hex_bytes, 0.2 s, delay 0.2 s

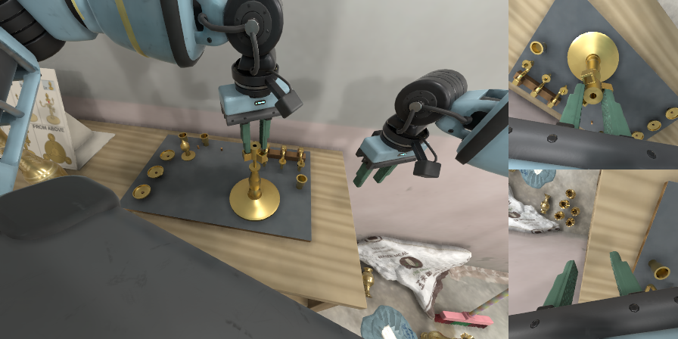R 274 366 279, 0 100 -1, -97 0 -23, 45. L 1 269 296, 0 100 0, -95 0 -32, 24. Base. Head 26 50. Camera 494, 0 76 65, 100 0 0

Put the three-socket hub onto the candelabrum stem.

80080080080080080097F80180083E800800800E50800800800800800
